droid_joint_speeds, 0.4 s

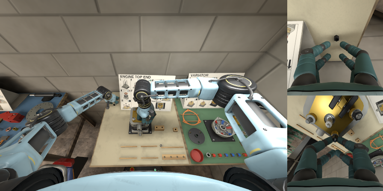R joints 82 18 -97 104 -92 90 -45, 355 -20 1021, -13 -11 -99, 66 -75 0, 8, tips 19 -12 130, 19 12 131, -19 6 129, -19 -5 128. L joints 50 33 -71 59 -127 52 118, 604 256 845, 34 -2 -94, 6 100 0, 22, tips 19 19 131, 19 -19 131, -19 -19 131, -19 19 131. Torso joints 834. Base. Head 0 52. Camera 130 1 1527, 62 0 -79, 0 -100 0

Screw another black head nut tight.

[-0.13, 0.15, 0.12, 0.10, -0.04, -0.24, 2.00, 1.00, 0.000, 0.000, 0.000, 0.000, 0.000, 0.000, 0.000, 0.000, 0.000, 0.000, 0.000, 0.000, 0.00, -0.01, 0.00, -0.01, 0.00, 0.00, 0.00, 0.80, 0.000, 0.000, 0.000, 0.000, 0.000, 0.000, 0.000, 0.000, 0.000, 0.000, 0.000, 0.000, 0.000, 0.000, 0.000, 0.000, 0.00, 0.00]
